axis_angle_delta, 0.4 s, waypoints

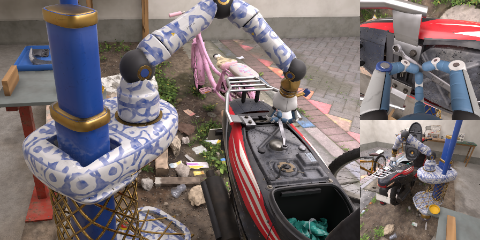R 490 -316 52, 28 19 -94, -79 -51 -34, 9, tips 0 -11 129, 14 5 131, -11 4 131. Base. Camera -672 -775 705, 68 55 -49, 64 -76 3

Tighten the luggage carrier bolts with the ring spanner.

position: -0.1 0.0 0.8; rotation: -0.60 0.80 0.00 2.3; gripper: 0.6; thumb: 0.0 -0.2 0.2; index: -0.4 0.1 -0.1; middle: 0.3 0.1 -0.1
base: 0.0 0.0 0.0
